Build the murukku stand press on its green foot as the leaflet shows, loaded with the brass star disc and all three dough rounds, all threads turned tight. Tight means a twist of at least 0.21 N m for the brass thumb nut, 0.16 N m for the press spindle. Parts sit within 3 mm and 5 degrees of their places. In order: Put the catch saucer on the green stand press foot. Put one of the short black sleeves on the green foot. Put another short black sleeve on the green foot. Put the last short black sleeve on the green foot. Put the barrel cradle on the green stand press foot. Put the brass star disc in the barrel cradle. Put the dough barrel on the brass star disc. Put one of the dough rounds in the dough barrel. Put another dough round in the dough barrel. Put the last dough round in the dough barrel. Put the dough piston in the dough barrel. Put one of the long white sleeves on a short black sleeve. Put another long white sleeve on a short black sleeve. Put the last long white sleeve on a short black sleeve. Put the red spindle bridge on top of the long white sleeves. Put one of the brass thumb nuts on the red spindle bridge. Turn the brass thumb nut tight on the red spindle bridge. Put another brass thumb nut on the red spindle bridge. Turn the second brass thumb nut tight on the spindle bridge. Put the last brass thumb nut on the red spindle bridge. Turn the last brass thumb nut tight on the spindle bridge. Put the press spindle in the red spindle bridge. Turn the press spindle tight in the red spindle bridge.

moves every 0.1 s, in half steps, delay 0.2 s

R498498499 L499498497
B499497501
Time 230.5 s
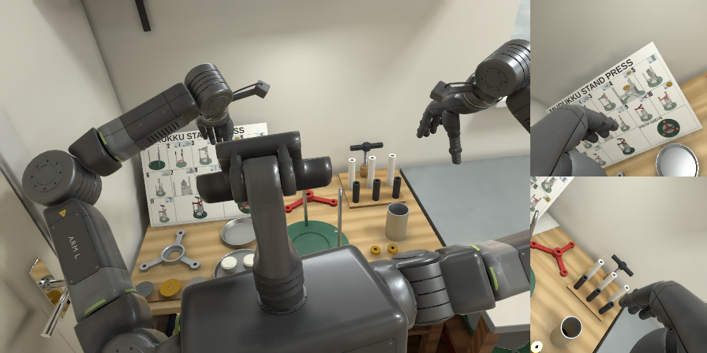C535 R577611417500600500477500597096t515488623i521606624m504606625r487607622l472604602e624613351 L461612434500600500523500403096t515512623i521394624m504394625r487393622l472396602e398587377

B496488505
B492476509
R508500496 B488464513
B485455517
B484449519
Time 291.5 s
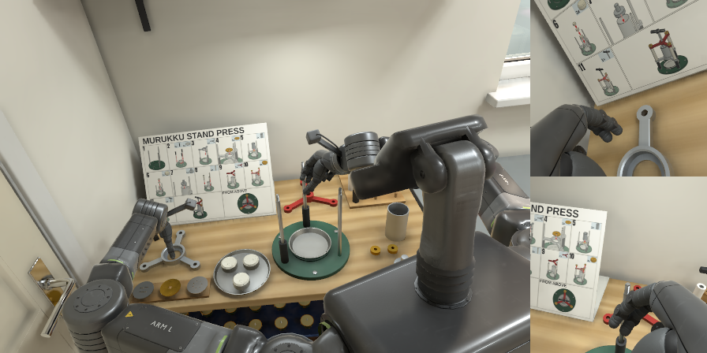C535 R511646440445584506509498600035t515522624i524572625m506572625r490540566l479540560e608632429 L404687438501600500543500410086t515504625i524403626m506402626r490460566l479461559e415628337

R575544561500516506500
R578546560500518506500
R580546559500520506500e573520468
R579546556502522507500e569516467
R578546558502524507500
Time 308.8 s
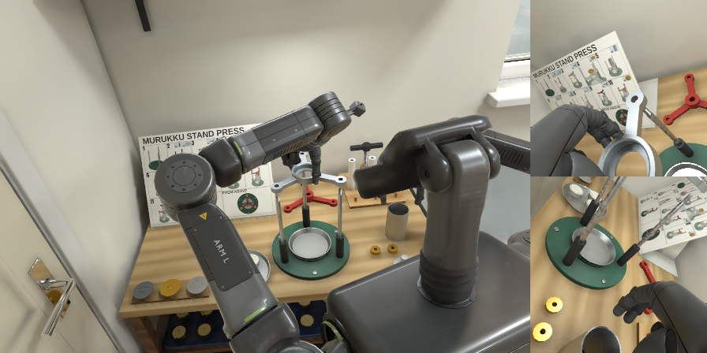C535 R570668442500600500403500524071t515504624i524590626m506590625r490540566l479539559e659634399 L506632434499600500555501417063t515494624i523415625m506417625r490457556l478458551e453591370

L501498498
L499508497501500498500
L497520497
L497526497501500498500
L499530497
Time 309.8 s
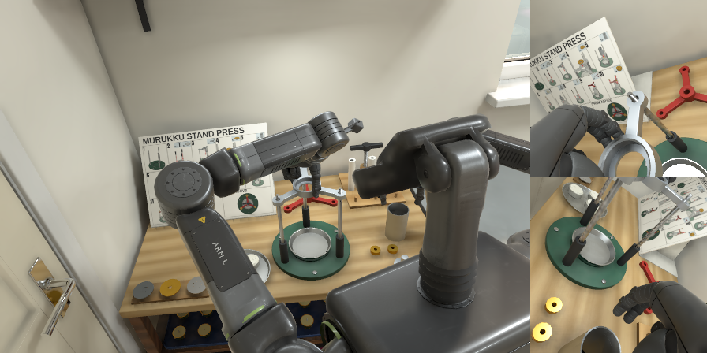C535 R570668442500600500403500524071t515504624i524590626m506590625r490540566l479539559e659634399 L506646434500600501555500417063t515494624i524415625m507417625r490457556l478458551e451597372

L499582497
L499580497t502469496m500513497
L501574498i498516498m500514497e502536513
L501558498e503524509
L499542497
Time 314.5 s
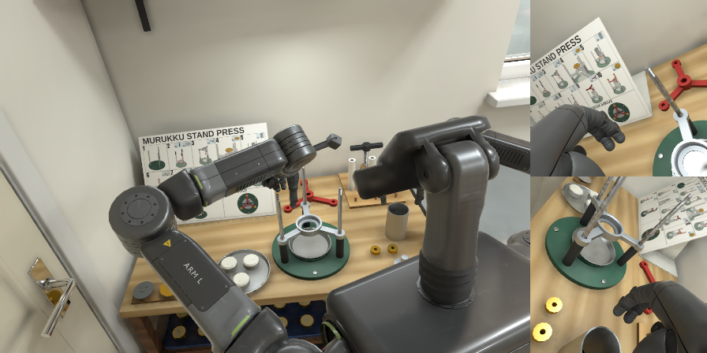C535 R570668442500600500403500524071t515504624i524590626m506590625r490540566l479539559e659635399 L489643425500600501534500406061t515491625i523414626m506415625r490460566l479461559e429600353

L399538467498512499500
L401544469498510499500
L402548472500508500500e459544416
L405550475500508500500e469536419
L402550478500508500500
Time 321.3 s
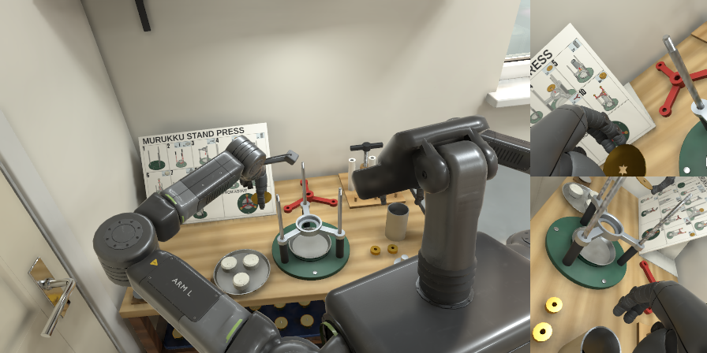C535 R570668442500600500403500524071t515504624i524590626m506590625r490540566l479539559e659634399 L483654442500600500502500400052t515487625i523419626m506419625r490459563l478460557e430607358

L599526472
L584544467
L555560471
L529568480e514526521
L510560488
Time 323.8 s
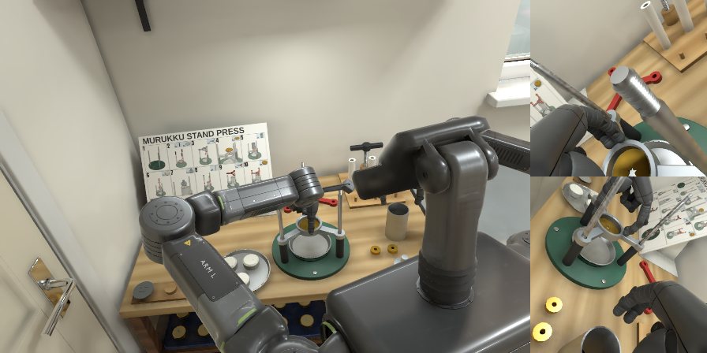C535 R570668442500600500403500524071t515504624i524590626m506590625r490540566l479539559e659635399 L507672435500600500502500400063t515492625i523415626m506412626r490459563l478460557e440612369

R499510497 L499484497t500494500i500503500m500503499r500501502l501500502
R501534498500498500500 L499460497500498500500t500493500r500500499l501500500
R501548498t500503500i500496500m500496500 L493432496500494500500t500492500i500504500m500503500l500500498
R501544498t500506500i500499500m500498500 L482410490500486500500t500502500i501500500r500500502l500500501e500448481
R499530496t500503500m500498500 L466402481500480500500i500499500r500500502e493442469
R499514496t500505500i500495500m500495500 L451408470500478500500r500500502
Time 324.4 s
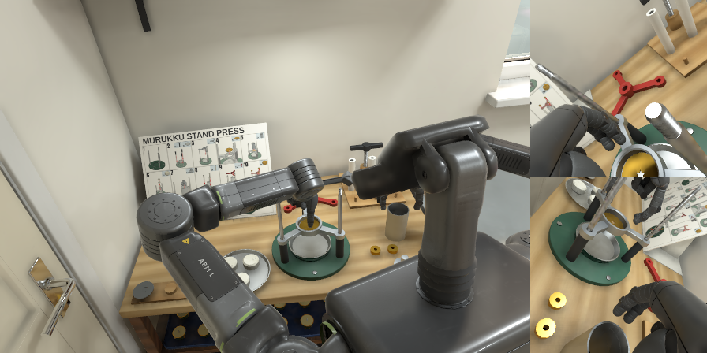C535 R571675442500600499403500523068t515505624i524588626m506588625r490540566l479539559e660636398 L507663434500600500505500400052t515485625i523418626m506416625r490460563l479461557e440606367

Rt500505500i500489500 L447436467500482500500r500500501
Rm500495500 L466466481500490500500
Rt500504500i500500499m500501500
Rt499500500i500499500m500499500
Rt500506500i499495500m500496500r500500499l500500499
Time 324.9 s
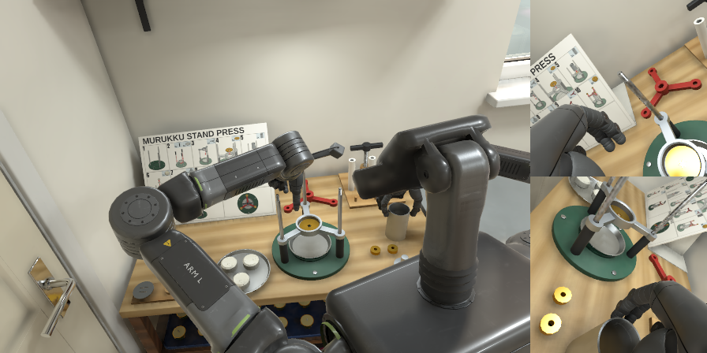C535 R570678442500600500403500523054t515512624i524580626m506583625r490540566l479539559e660636398 L497647429500600500519500402057t515489625i523417626m506417625r490460566l479461559e435599360

Rt501513499i499491500m500492499r500500497l500500497
Rt501517498i499490499m500492499
Rr500500497l501500497 L478492485500496500500
R497496497t501518497i499489498m500492498r500500497 L447484467500488500500
Rl501501498 L423494453502482501500
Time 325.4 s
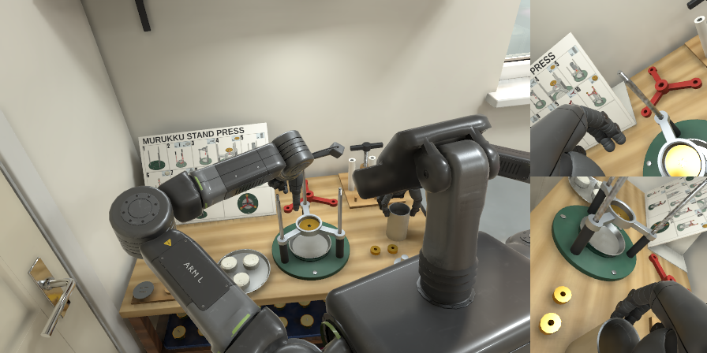C535 R571678442500600500403500523051t515514624i524579626m506581625r490540563l479540556e660636398 L496647428500600500520500402057t515489625i523417626m506417625r490460566l479461559e435599359

Rr500500497l500500498 L411518451500480500500
Rl500500498 L409544457500482500500e448528438
Rr500501497l500500498 L415560465500484500500e453534441
L420570475500486500500e461540450
L423574484498486499500
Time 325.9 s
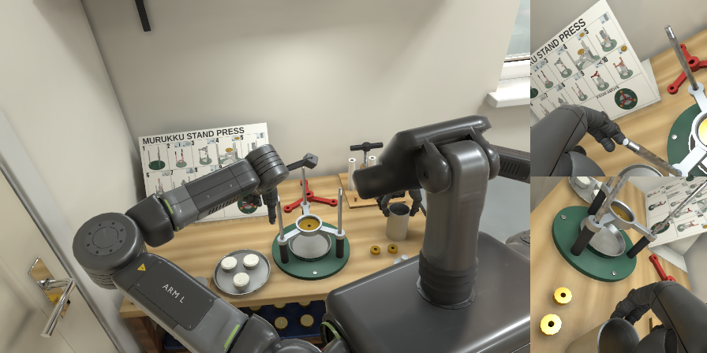C535 R570678442500600500403500523050t515514624i524578625m506580625r490540559l479540553e660636398 L477652419500600501534501406057t515489625i523417626m506417625r490460566l479461559e422604343

Rr500501498l500501499 L422576495500486500500
L425578504500488500500
L427578513500488500500
Rr499502499l500501499 L429574520500488500500e494532494
L438564523501488503500
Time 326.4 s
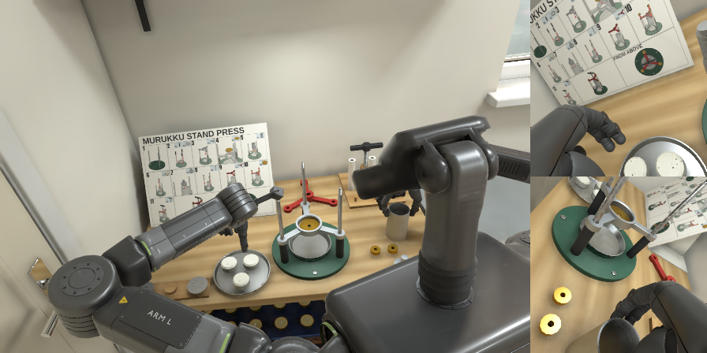C535 R570678442500600500403500523050t515514624i524578625m506580625r490542556l478541552e660636398 L457672417501600500545500411057t515489625i523417626m506417625r490460566l479461559e415616335

L454546521501490503500
L473528513
L488510505
hold
hold
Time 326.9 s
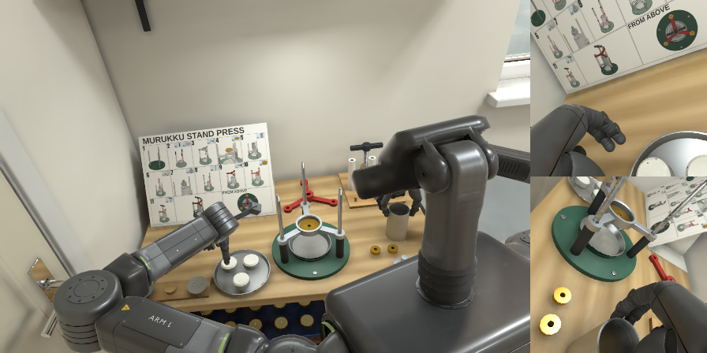C535 R570678442500600500403500523050t515514624i524578625m506580625r489543556l478542551e660636398 L445685422500600500552500414057t515489625i523417626m506417625r490460566l479461559e415621335

hold
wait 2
R496496499
hold
hold
R501496498
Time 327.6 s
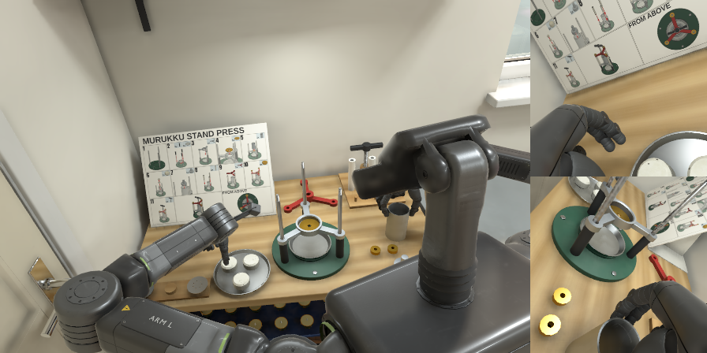C535 R570678442500600500403500523050t515514624i524578625m506580625r489543556l478542551e659637398 L445685422500600500552500414057t515489625i523417626m506417625r490460566l479461559e415621335

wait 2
R497486497
R492468498
R470454501
R442446505
R419444504
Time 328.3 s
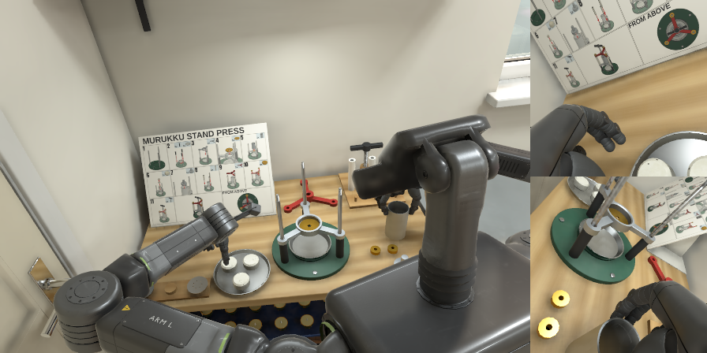C535 R568673442500600500403500523050t515514624i524578625m506580625r489543556l478542551e658636401 L445685422500600500552500414057t515489625i523417626m506417625r490460566l479461559e415621335

R406442504
R403440501 L499498497
R407438496e416482560
R412436487e421474551
R413436475e419470544
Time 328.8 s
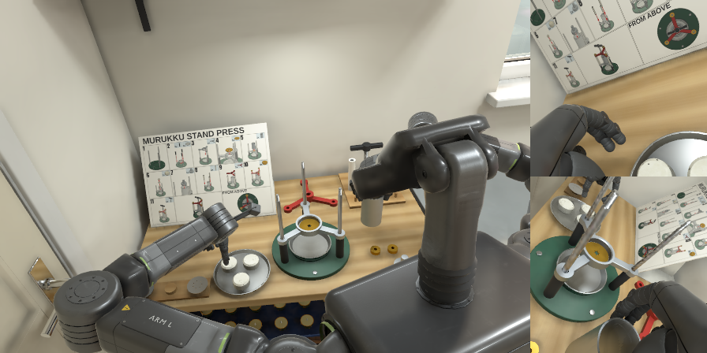C535 R547660443500600499403501523050t515514624i524578625m506580625r489543556l478542551e638636417 L444685422500600500552500414057t515489625i523417626m506417625r490460566l479461559e415621335

R411444468e417472539
R406454466e410472535
R401472469e407478530
R399482475
R414494481
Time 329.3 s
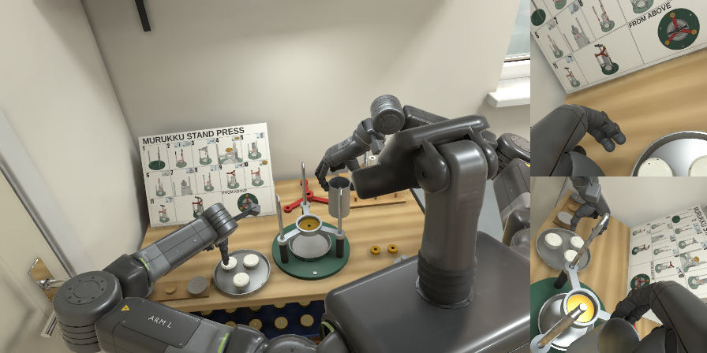C535 R520647436501600500403501523050t515514624i524578625m506580625r489543556l478542551e616628427 L444685422500600500552500414057t515489625i523417626m506417625r490460566l479461559e415621335

R438506489
R468510496
R490506497
hold
hold
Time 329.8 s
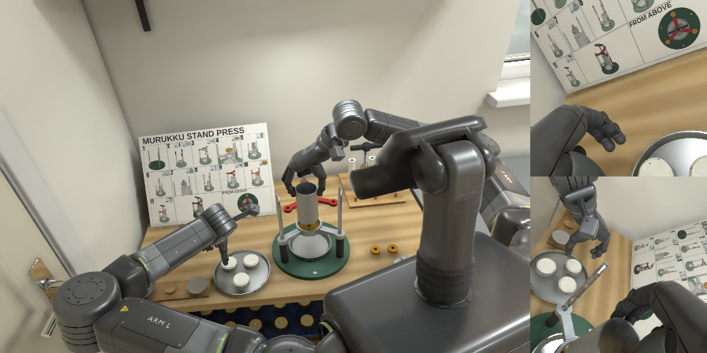C535 R506648434501600500403501523050t515514624i524578625m506580625r489543556l478542551e602628430 L444685422500600500552500414057t515489625i523417626m506417625r490460566l479461559e414621335

hold
hold
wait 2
R504498499
hold
hold
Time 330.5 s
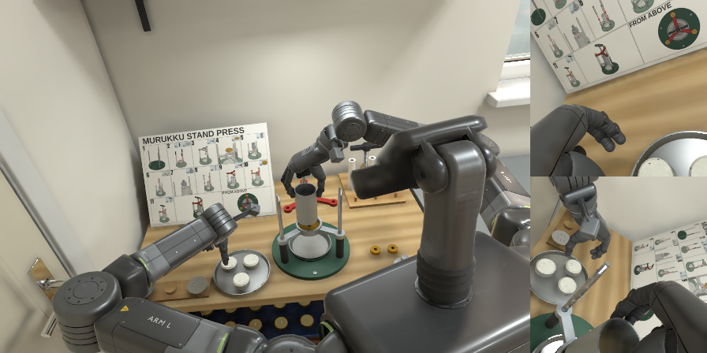C535 R506648434500600500403500523050t515514624i524578625m506580625r489543556l478542551e603628430 L444685422500600500552500414057t515489625i523417626m506417625r490460566l479461559e414621335

R503498499
R504506499
R506514500
R507518498
R503520497
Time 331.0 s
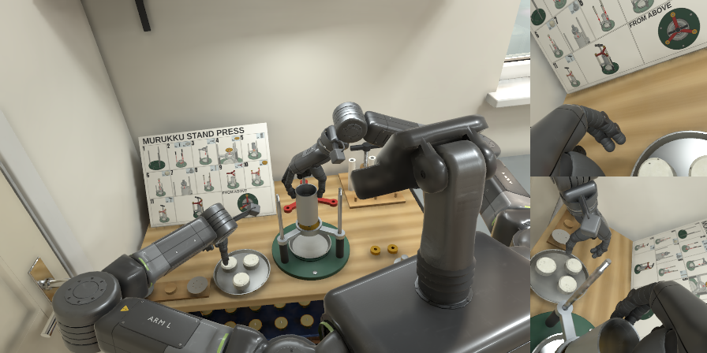C535 R507650434500600500403500523050t515514624i524578625m506580625r489543556l478542551e604629429 L444685422500600500552500414057t515489625i523417626m506417625r490460566l479461559e414621335

R501520498
R503518499
R503510499
hold
hold
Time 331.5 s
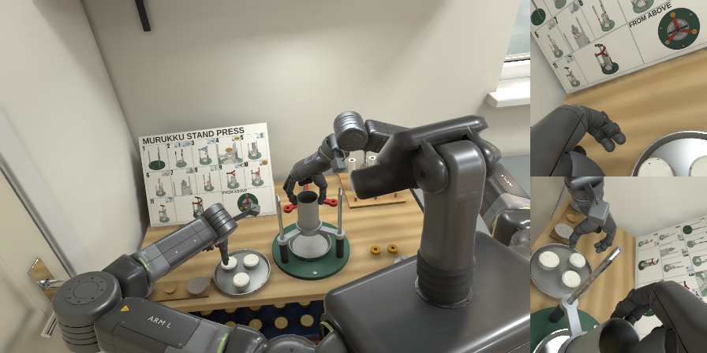C535 R507655434500600500403500523050t515514624i524578625m506580625r489543556l478542551e605632429 L444685422500600500552500414057t515489625i523417626m506417625r490460566l479461559e415621335

hold
R503498499t501509499i500495499m500496499
Rt499500500i500499500m500499500
Rt500499500i500501500m500501500
Rt500499500i500502500m500502500
Rt500499500i500502500m500503500
Rt500498500i500503500m500503500
Rt500494500i500507500m500505500r500498504l500499503
Rt500495500r500499503
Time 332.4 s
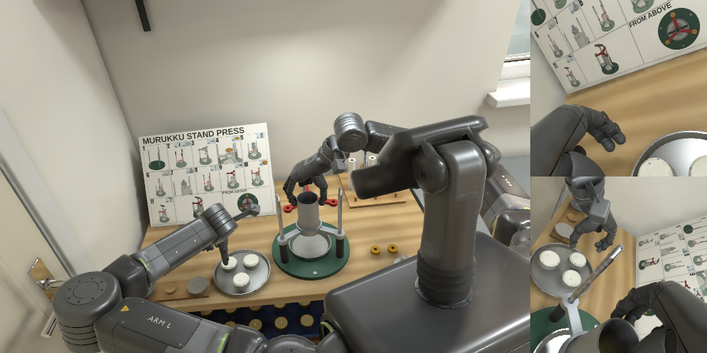C535 R507655434500600500403500523057t515511624i524582625m506584625r489543556l478542551e605632429 L444685422500600500552500414057t515489625i523417626m506417625r490460566l479461559e415621335

Rr500498507l501498506
Rr500500504l501499503
Rr500500504l500500503
Rr500500502l500500502
Ri499500500r500500502
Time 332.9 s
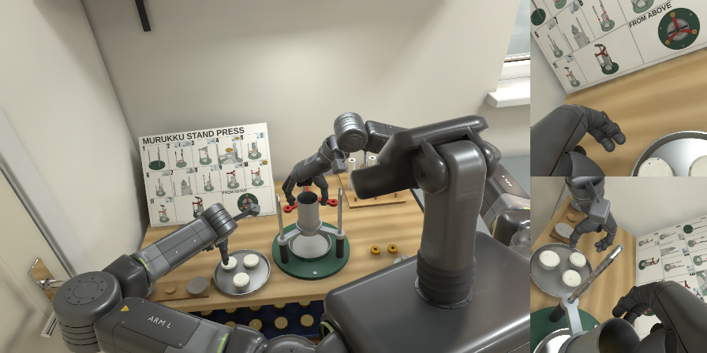C535 R507655434500600500403500523066t514506624i524588625m506587625r490541564l478540558e605632429 L444685422500600500552500414057t515489625i523417626m506417625r490460566l479461559e415621335

hold
Rr500500501l501500501
R501494498t501503500i500497500m500497500r500499502l501499501 L505496497
R503472499t501508500i500491500m500492500 L517492493
R507446498500498500500t500512500i500488500m500488500 L534486485
R526426491500488500500t500512500i500488500m500488500 L554480481
R548420481500478500500t500510500i500495500m500495500e524464497 L565480485500498500500
R568422475500474500500t500502500i500495500m500495500e544468493 L568492496
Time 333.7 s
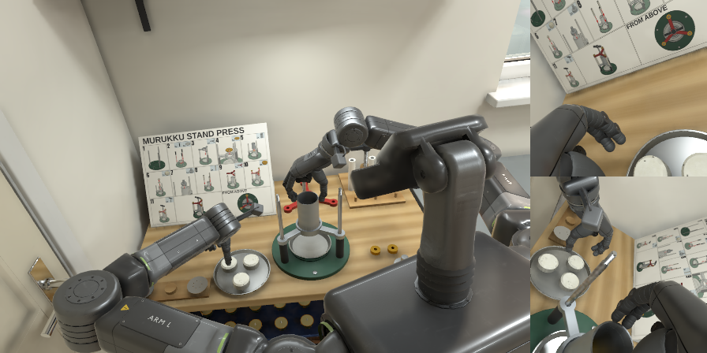C535 R508648434500600500402500522047t515515624i523577625m506577625r490540566l479539559e605628429 L449683420500600500552500415057t515489625i523417626m506417625r490460566l479461559e415620337

R583428469500474500500t500503500 L563504507
R593444464500474500500i500498500m500498500 L548514515
R597464457500472500500t501510498i500495499m500496499r500500497l500501498 L533516516e520502538
R595500456498470499500t500501500i500499500m500499500r501500500l500500501 L516510509
R591532457498468499500r500500501l500500501
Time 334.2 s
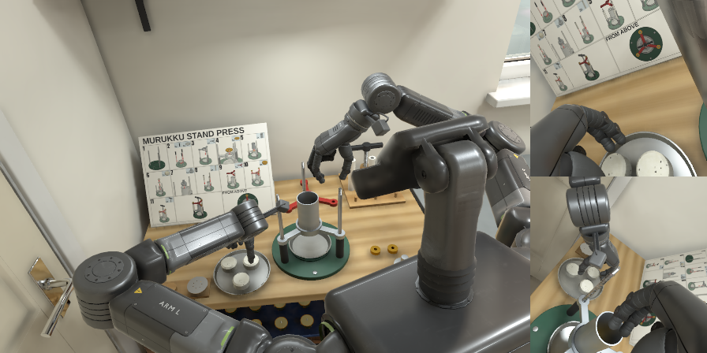C535 R527631427500600501400500499033t515523624i523571625m506571625r490540566l479539559e619623426 L463684421500600500553500415057t515489625i523417626m506417625r490460566l479461559e420620347

R583562461499468497500r500500501 L500498500
R573580466499470497500i500501500
R565592472498474499500
R560598477500474500500e572540449
R555600477500476500500
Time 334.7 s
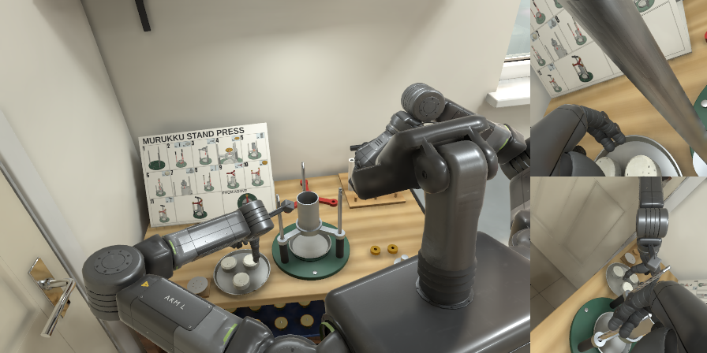C535 R548644417500600500404500472031t515523624i523570625m506570625r490540566l478539560e639635417 L465685422500600500553500415057t515489625i523417626m506417625r490460566l479461559e421620348

R551600478498478499500
R548600481498480499500
R545596485501482498500
R538578487501484498500
R528556490500488500500
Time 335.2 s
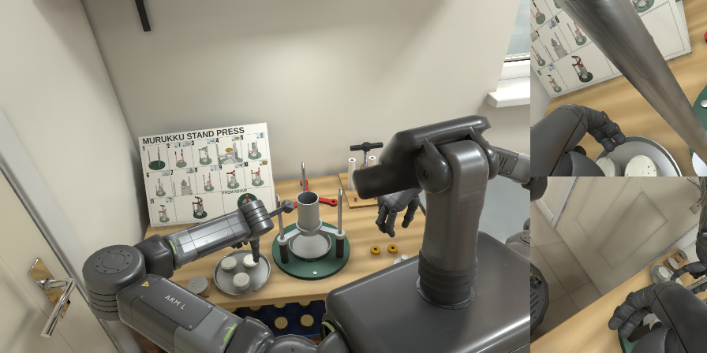C535 R563672412500600500412500452031t515523624i523570625m506570625r490540566l478539560e654642404 L465685422500600500553500415057t515489625i523417626m506417625r490460566l479461559e421620348

R514530494
hold
hold
hold
hold
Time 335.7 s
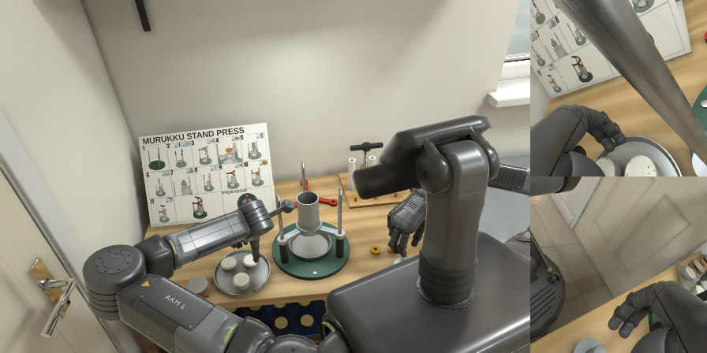C535 R567680411500600500415500448031t515523624i523570625m506570625r490540566l478539560e657643400 L465685423500600500553500415057t515489625i523417626m506417625r490460566l479461559e421620348

hold
R497498497 L499498496
hold
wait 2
L497514501
L497528501
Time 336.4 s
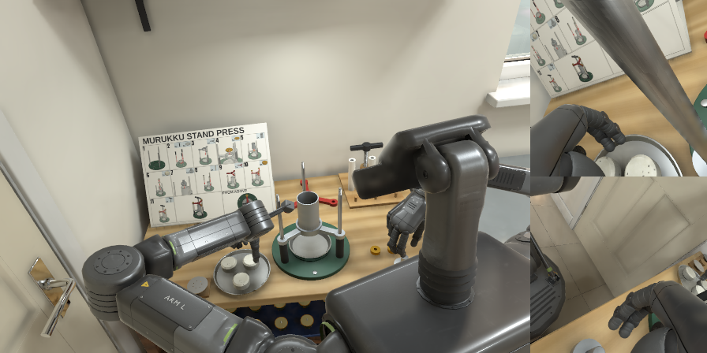C535 R567680411500600500415500448031t515523624i523570625m506570625r490540566l478539560e657643400 L465685422500600500552500415057t515489625i523417626m506417625r490460566l479461559e421620348

L498538499
L498536499
L498532499
L501524498
L501512498
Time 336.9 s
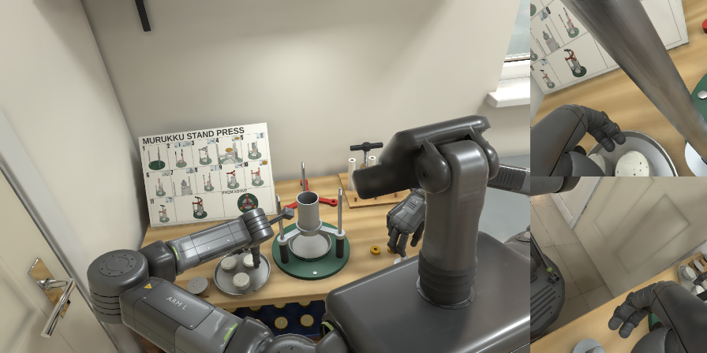C535 R567680411500600500415500448031t515523624i523570625m506570625r490540566l478539560e657643400 L464693423500600500552500415057t515489625i523417626m506417625r490460566l479461559e421624349

L501502498
hold
Lt500498500i500502500m500503500
Lt500492500i500508500m500508500
Lt500489500i500512500m500512500
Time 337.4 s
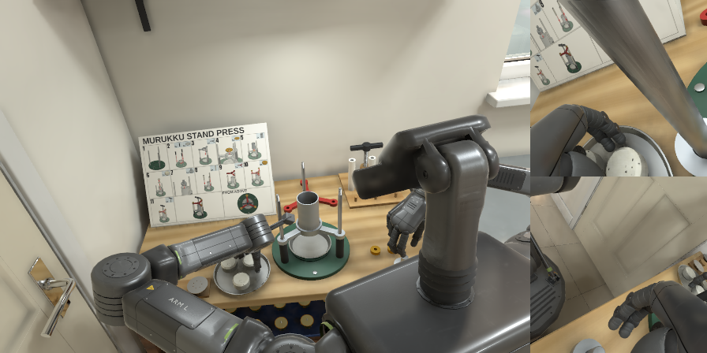C535 R567680411500600500415500448031t515523624i523570625m506570625r490540566l478539560e657643400 L464695423500600500553500415054t515488625i523418626m506419625r490460566l479461559e421626349

Lt500497500i500501500m500502500
Lt500493499i500502499m500503499r500500498l500500498
Li500502499r500500497
Lt500493499i500504500m500504499r500500497l501500497
Li500504500m500505499r500500497
Lt501494499r500500497l501499498
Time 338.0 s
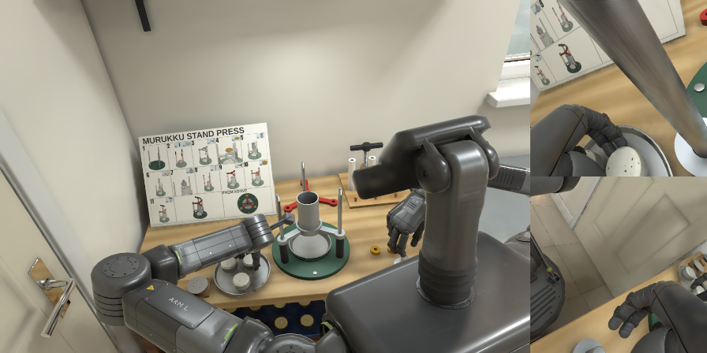C535 R567680411500600500415500448031t515523624i523570625m506570625r490540566l478539560e657643400 L464695423500600500553500415040t515480624i524424625m506425625r490460564l479461558e421626349

Lt501493499i500504499r500500497l500500498
Lr500500497l500500498
hold
L499488497r500499498l500499498
L499468497
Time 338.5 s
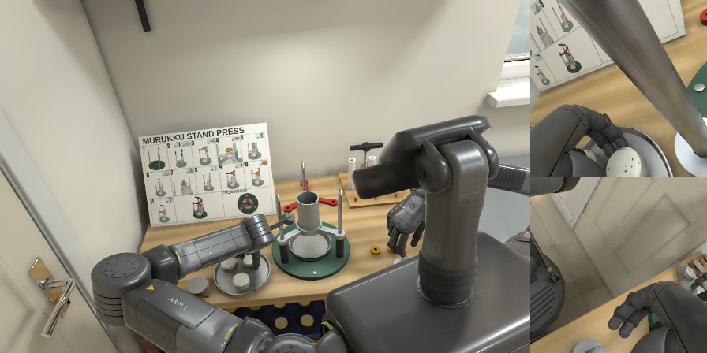C535 R567680411500600500415500448031t515523624i523570625m506570625r490540566l478539560e657643400 L464695423500600500553500415038t515480624i524426625m506427625r490460559l479460554e421626349

L500440500501504498500e495466488
L501414504500514500500t500493499i499503500r499498499e495454484
L503398509500518500500e497446482
L506392514500518500500
L511388520500514500500
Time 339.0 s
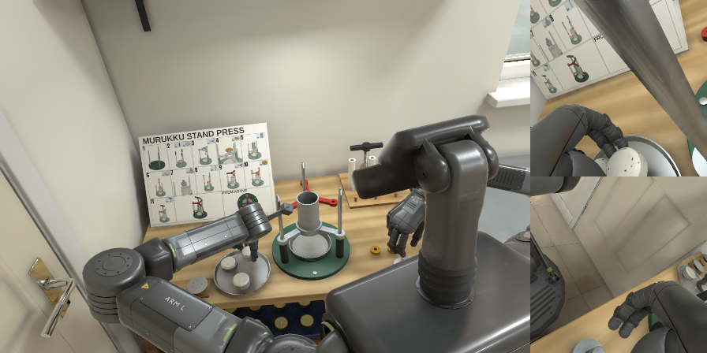C535 R567680411500600500415500448031t515523624i523570625m506570625r490540566l478539560e657643400 L464682424500600500547500412037t515479624i524426625m506427625r490458557l479459552e420617346

L516390522500512500500
L526392525500512500500
L532396527500510500500e529450522
L544404528500510500500i500504499m500504499l500499500e537446528
L558410529500510500500
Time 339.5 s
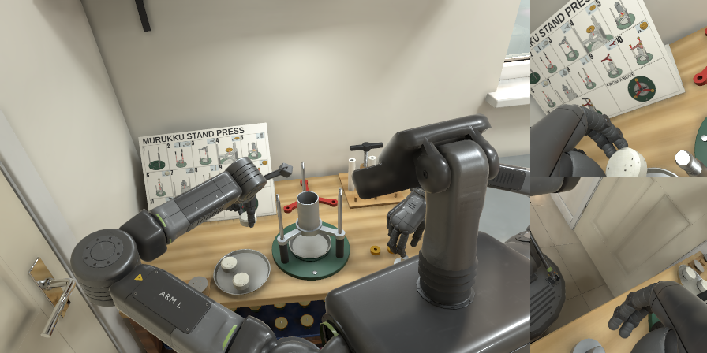C535 R567680411500600500415500448031t515523624i523570625m506570625r490540566l478539560e657643400 L470652430500600500536500407036t515478624i523426625m506427625r490458557l479459552e424605348

L576426526500512500500
L590442520500512500500
L600464510500512500500
L603486499503512499500e553478539
L593512489503514499500
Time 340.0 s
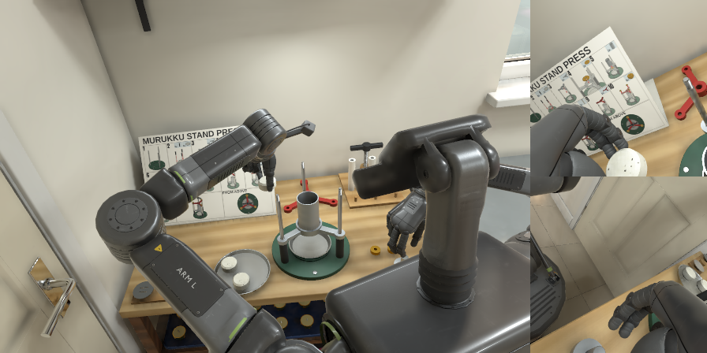C535 R567680411500600500415500448031t515523624i523570625m506570625r490540566l478539560e657643400 L487635436500600499527499404035t515479624i524427625m506428625r490457557l478458552e437595360

R499496497 L574536483500514500500
L546550487500510500500
L521554492501506498500
L506548495
L499536497
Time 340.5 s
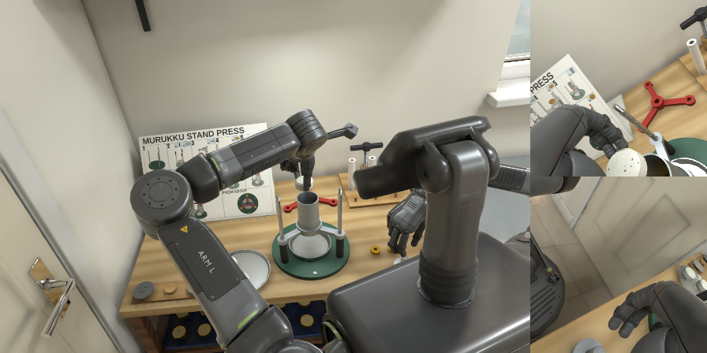C535 R567680411500600500415500448031t515523624i523570625m506570625r490540566l478539560e657643400 L507642435500600500517500401035t515479624i524428625m506428625r490457557l478458552e444597366

L499522497
L499510497
hold
hold
hold
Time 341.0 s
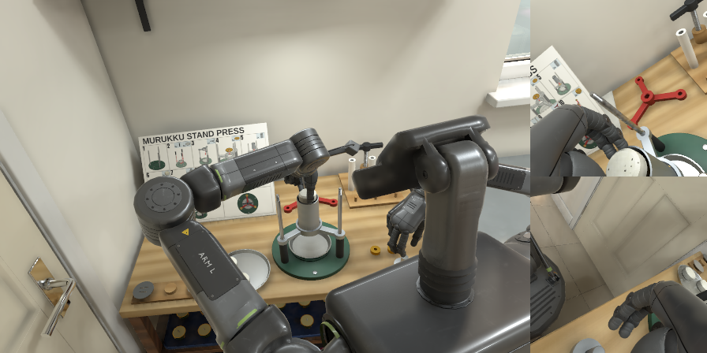C535 R567680411500600500415500448031t515523624i523570625m506570625r490540566l478539560e657643400 L507650434501600500516500401035t515478624i524428625m506428625r490457557l478458552e443600367

hold
hold
L497496497
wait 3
Lt501497500i500501500m500501500
Lt499500500i500501500m500501500
Lt500501500i500499500m500499500
Lt500502500i500498500m500498500
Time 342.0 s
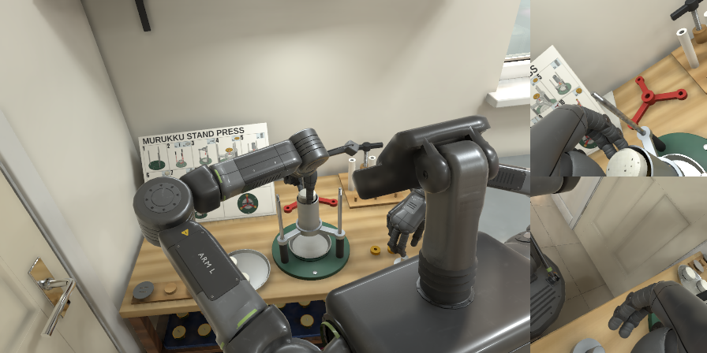C535 R567680411500600500415500448031t515523624i523570625m506570625r490540566l478539560e657643400 L507650434501600500516500401036t515480624i524427625m506428625r490457557l478458552e443600367

Lt500502500i500497500m500497500
Lt500503500i500497500m500497500
Lt500507500i500494500m500493500r500500503l500501502
Lr500500504l501502505
Lr500500504l500501503
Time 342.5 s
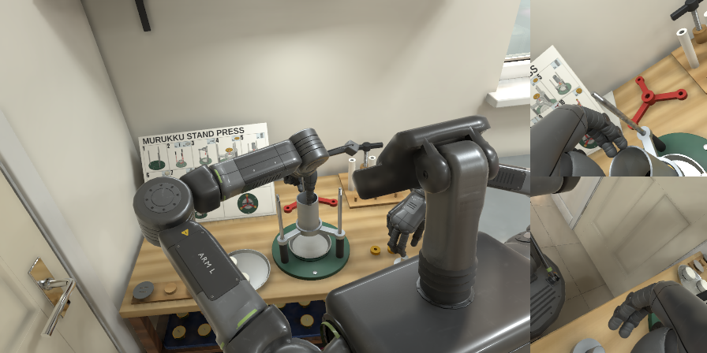C535 R567680411500600500415500448031t515523624i523570625m506570625r490540566l478539560e657643400 L507649434501600500516500401048t515485624i524421625m506421625r490458559l478459554e443600367

Lr500502505l500500503
Ll500500502
Lr500501503
Li500499500r500500502
Ll501500501
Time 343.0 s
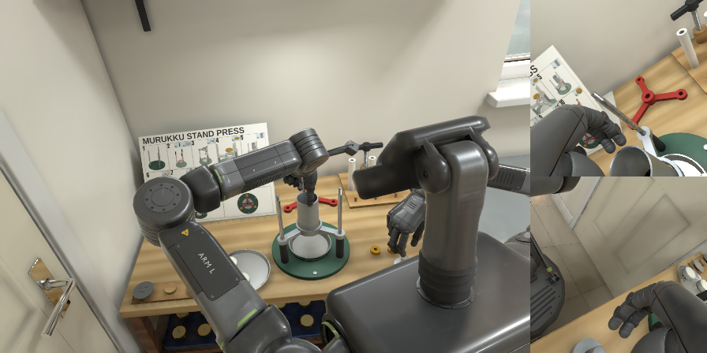C535 R567680411500600500415500448031t515523624i523570625m506570625r490540566l478539560e657643400 L507650434501600500516500401053t515488624i524419625m506419625r490459566l479460559e443600367

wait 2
L499474497t500502500i500498500m500497500l500501501
L497450497500504500500e503476490
L488436498500516500500e495474482
L475440499500528500500
L459448498500536500500
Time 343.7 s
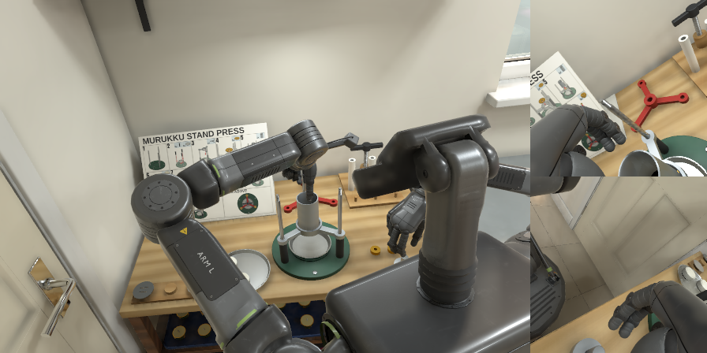C535 R567680411500600500415500448031t515523624i523570625m506570625r490540566l478539560e657643400 L505640435500600500509500400057t515489624i524417625m506416625r490459566l478461560e442596365

L449458495500538500500
L441470488500538500500
L437478480500538500500
L435488473500538500500
L435498467500538500500e454532454
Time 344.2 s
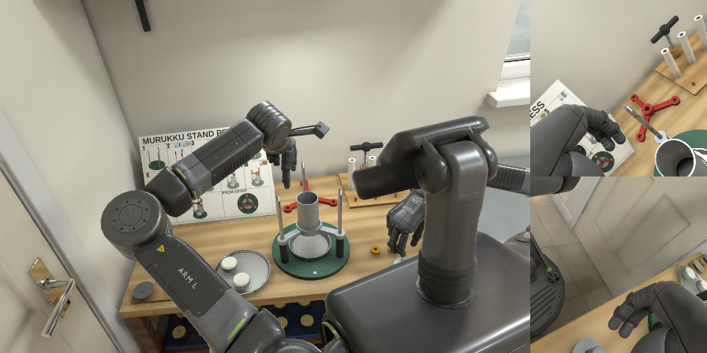C535 R567680411500600500415500448031t515523624i523570625m506570625r490540566l478539560e657643400 L493632433500600500479500402057t515489624i524417625m506416625r490459566l478461560e431600356

L435512461500540500500e452536447
L438526458500540500500
L441544454500538500500
L445556456500538500500
L450570457500538500500
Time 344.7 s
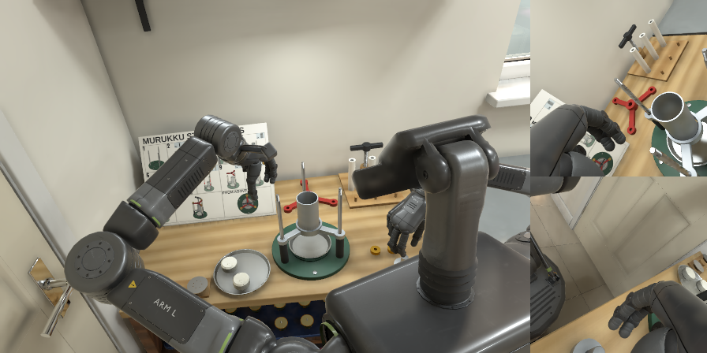C535 R567680411500600500415500448031t515523624i523570625m506570625r490540566l478539560e657643400 L477637423500600500447500415057t515489624i524417625m506416625r490459566l478461560e419611343

L456578459500538500500
L461582463500538500500e481544461
L466584466500540500500
L472584470500540500500
L474582475498538499500
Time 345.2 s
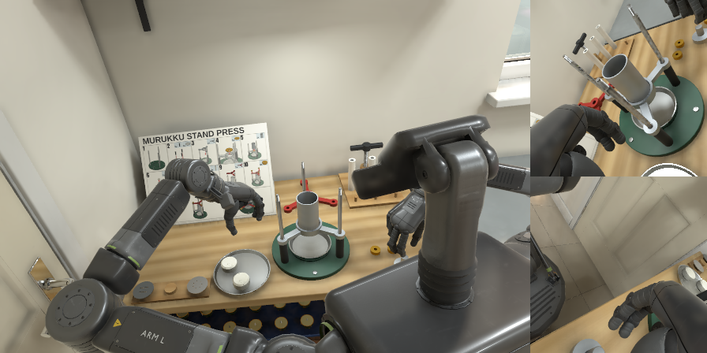C535 R567680411500600500415500448031t515523624i523570625m506570625r490540566l478539560e657643400 L466657414500600501421500438057t515489624i524417625m506416625r490459566l478461560e413624332

L477576480500538500500
L481572481500538500500
L483564482500538500500
L486556485500536500500
L488544490500528500500e503510509
